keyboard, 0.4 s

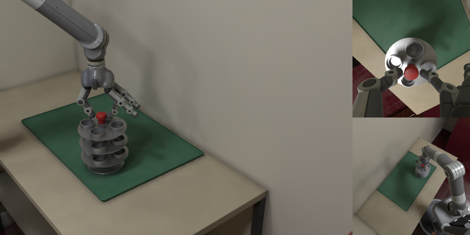R -265 772 1403, 0 100 0, 100 0 -1, 42, tips 0 -34 175, 30 124 157, 0 32 178, -30 124 157. Base. Camera 999, 0 49 87, 100 0 0

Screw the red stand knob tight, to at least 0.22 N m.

> q36 x1
